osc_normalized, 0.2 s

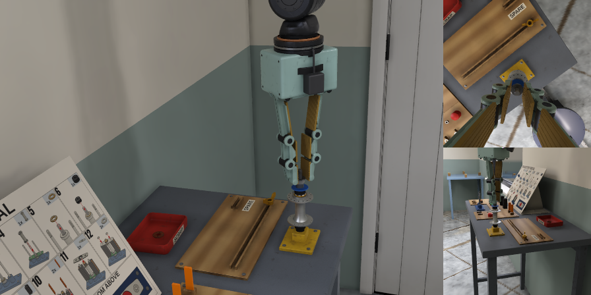R 764 -93 166, 0 0 -100, -72 -70 0, 23. Camera 548 862 612, 34 -86 -37, -94 -35 -6

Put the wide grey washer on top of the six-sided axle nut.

[0.001, 0.000, -0.003, 0.000, 0.000, 0.000, 0.60]
